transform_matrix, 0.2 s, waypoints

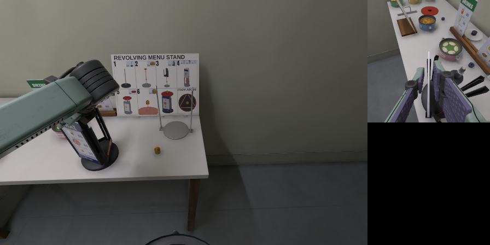R 639 312 223, 32 68 -65, 90 -43 0, 16. Base. Camera 239 -8 550, 74 -7 -67, -9 -100 0
matrix: 0.278 0.905 0.323 0.639 0.591 -0.426 0.685 0.312 0.757 0.000 -0.653 0.223; gripper: 0.016
base: 0.000 0.000 0.000

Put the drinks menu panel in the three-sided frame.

matrix: 0.278 0.905 0.322 0.638 0.592 -0.425 0.685 0.309 0.757 0.001 -0.654 0.237
